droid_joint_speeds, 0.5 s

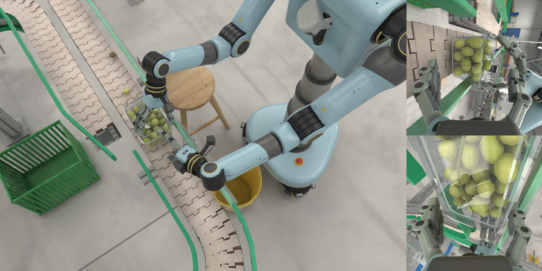R joints 44 -8 75 12 -91 97, 666 -98 984, 41 35 -85, -91 8 -41, 101. L joints 48 -7 47 62 -74 7, 663 -35 985, 22 -90 -37, 3 -37 93, 104. Torso joints 489. Camera 760 459 2064, -18 -37 -91, -83 55 -6

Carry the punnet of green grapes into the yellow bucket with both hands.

[-0.02, 0.13, 0.05, 0.31, 0.02, 0.06, 0.16, 0.00, 0.00, 0.00, 0.00, 0.00, 0.00, 0.00, 0.000]
